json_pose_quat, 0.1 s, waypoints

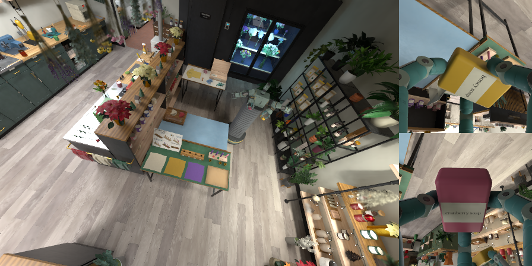R 410 -117 554, 32 32 -89, -30 93 22, 53, tips 0 -37 146, 29 15 146, -29 15 146. L 531 82 583, 35 -29 -89, 22 95 -23, 53, tips 0 36 146, 29 -15 146, -30 -16 146. Base. Camera 2170 -529 1896, -57 -7 -82, -37 91 18
{"right": {"position": [0.410, -0.117, 0.554], "rotation": [0.184, -0.129, 0.964, 0.141], "gripper": 0.053, "thumb": [0.000, -0.037, 0.146], "index": [0.029, 0.015, 0.146], "middle": [-0.029, 0.015, 0.146]}, "left": {"position": [0.531, 0.082, 0.583], "rotation": [0.192, 0.087, 0.968, -0.134], "gripper": 0.053, "thumb": [0.000, 0.036, 0.146], "index": [0.029, -0.015, 0.146], "middle": [-0.030, -0.016, 0.146]}, "base": [0.000, 0.000, 0.000]}

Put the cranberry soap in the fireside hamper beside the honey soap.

{"right": {"position": [0.410, -0.118, 0.554], "rotation": [0.183, -0.135, 0.963, 0.142], "gripper": 0.039, "thumb": [0.001, -0.022, 0.141], "index": [0.015, 0.003, 0.139], "middle": [-0.021, 0.010, 0.143]}, "left": {"position": [0.530, 0.082, 0.583], "rotation": [0.192, 0.087, 0.968, -0.133], "gripper": 0.038, "thumb": [-0.001, 0.021, 0.141], "index": [0.019, -0.008, 0.142], "middle": [-0.014, -0.003, 0.139]}, "base": [0.015, -0.116, -0.099]}
